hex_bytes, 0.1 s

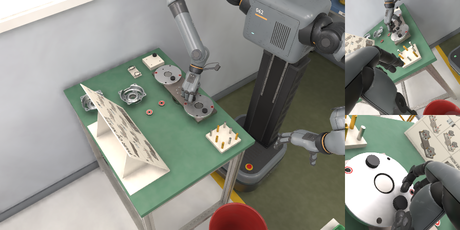R 66 1062 942, 0 100 0, -50 0 -87, 19, tips 17 22 107, 26 71 109, 6 44 75, -13 40 67. L 405 882 536, 0 100 0, 68 0 -73, 96, tips 17 13 122, 29 -106 123, 6 -107 125, -18 -107 121. Base. Camera 1124, -2 78 62, 100 3 0

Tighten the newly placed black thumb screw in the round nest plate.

8057FC7FF8017FB7F5CFA80080F8047FB7E4802800800800800800800800800800800800800000800800800800800800800800800800800800800800800
